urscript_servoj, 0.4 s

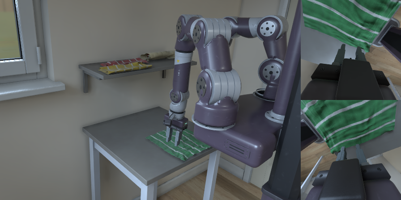R joints -7 16 65 95 3 -1 -71, 332 -156 845, 8 1 -100, 96 -25 7, 32. L joints -27 30 46 102 33 -2 -86, 332 57 848, 7 -1 -100, -98 -19 -7, 35. Torso joints 773. Base. Camera -332 803 1407, 70 -63 -35, -66 -75 5
servoj([-0.1225, 0.2877, 1.1416, 1.6576, 0.0535, -0.0232, -1.2466]) # right
rq_move(167) # right
servoj([-0.4656, 0.5163, 0.8071, 1.7777, 0.5782, -0.0346, -1.4941]) # left
rq_move(159) # left
set_torso([0.773])
set_base([0.000, 0.000, 0.0000])

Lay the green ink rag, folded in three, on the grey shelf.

servoj([-0.1187, 0.3714, 1.0433, 1.6162, -0.0822, 0.0890, -1.3364]) # right
servoj([-0.4332, 0.8603, 0.2244, 2.0518, 0.5365, -0.0138, -1.6474]) # left
